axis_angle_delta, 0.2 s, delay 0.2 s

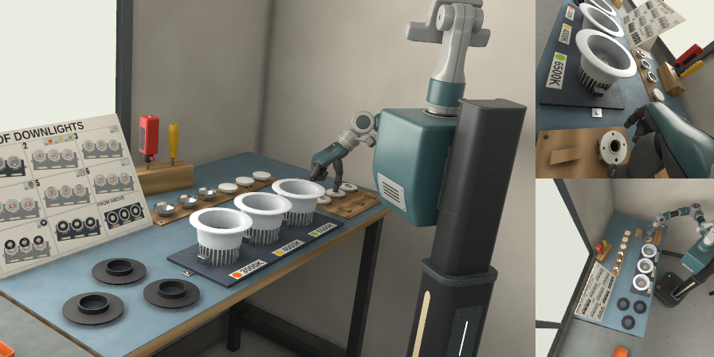R 498 7 46, 0 0 -100, 8 100 0, 42, tips 15 8 124, 15 86 125, 7 43 75, -10 41 66, -22 39 60. Base. Camera -1002 878 664, 86 -39 -33, -39 -92 9

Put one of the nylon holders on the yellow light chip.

position: 0.0 0.1 -0.8; rotation: 0.03 -0.98 -0.19 0.3; gripper: 4.2; thumb: 0.0 0.0 0.0; index: 0.0 0.0 0.0; middle: 0.0 0.0 0.0; ring: 0.0 0.0 0.0; little: 0.0 0.0 0.0
base: 0.0 0.0 0.0
